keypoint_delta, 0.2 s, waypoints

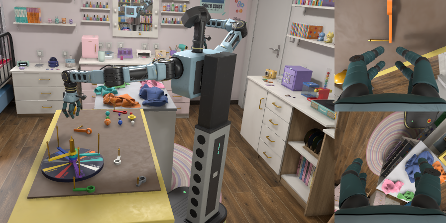R 253 395 2265, 0 100 0, -68 0 -74, 112, tips 19 -66 131, 19 66 131, -19 66 131, -19 -66 131. L -494 656 1597, -1 100 0, -31 0 -95, 24, tips 18 20 131, 19 -20 131, -19 -19 131, -19 20 131. Base. Camera 766, 2 36 93, 100 -5 0

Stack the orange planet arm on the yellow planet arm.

R500500500 L536513488502499501501499502t500500500i500500500m500500500r500499500 B500500500
